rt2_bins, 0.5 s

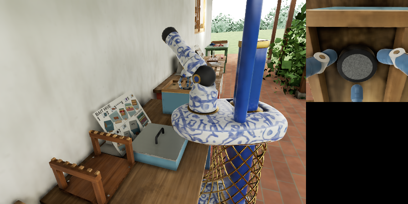R 45 -496 215, 0 -1 -100, 58 -81 1, 60, tips 0 -38 146, 33 19 147, -33 19 146. Base. Camera 310 818 649, 1 -92 -38, -100 2 -8

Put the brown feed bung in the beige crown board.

0 129 136 188 128 128 128 174 128 132 128 124 126 127 132 126 128 128 128 128
